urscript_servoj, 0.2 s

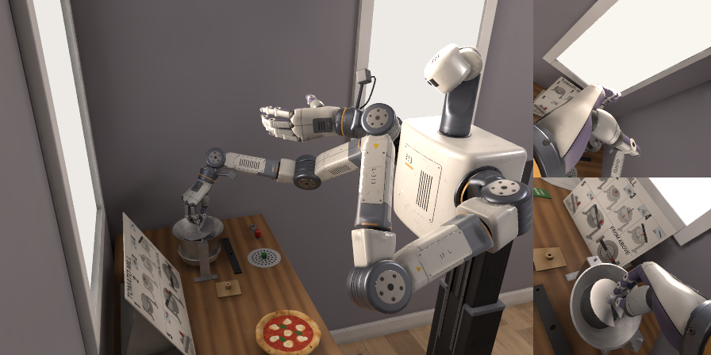R joints 40 40 -4 56 64 -76 -53, 637 -481 157, 3 2 -100, 84 55 3, 0, tips 15 38 123, 24 52 125, 6 53 125, -10 43 56, -22 42 51. L joints 73 13 -32 128 38 -84 136, 463 -57 670, 20 -98 4, -97 -19 17, 96, tips 15 12 123, 21 -106 124, 4 -106 125, -13 -107 122, -28 -104 102. Torso joints 853. Camera 792 916 965, -25 -87 -42, -96 27 0
servoj([0.7054, 0.7017, -0.0779, 0.9769, 1.1175, -1.3258, -0.9203]) # right
rq_move(254) # right
set_thumb([0.015, 0.038, 0.123]) # right
set_index([0.024, 0.052, 0.125]) # right
set_middle([0.006, 0.053, 0.125]) # right
set_ring([-0.010, 0.043, 0.056]) # right
set_little([-0.022, 0.042, 0.051]) # right
servoj([1.2659, 0.2287, -0.5632, 2.2389, 0.6570, -1.4706, 2.3744]) # left
rq_move(0) # left
set_thumb([0.015, 0.012, 0.123]) # left
set_index([0.021, -0.106, 0.124]) # left
set_middle([0.004, -0.106, 0.125]) # left
set_ring([-0.013, -0.107, 0.122]) # left
set_little([-0.028, -0.104, 0.102]) # left
set_torso([0.853])

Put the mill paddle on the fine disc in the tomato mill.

servoj([0.6822, 0.7011, -0.0565, 0.9954, 1.1345, -1.3070, -0.9317]) # right
rq_move(255) # right
set_thumb([0.013, 0.045, 0.121]) # right
set_index([0.023, 0.050, 0.124]) # right
set_middle([0.006, 0.049, 0.123]) # right
set_ring([-0.011, 0.042, 0.057]) # right
set_little([-0.021, 0.042, 0.052]) # right
servoj([1.2664, 0.2287, -0.5629, 2.2405, 0.6572, -1.4720, 2.3753]) # left
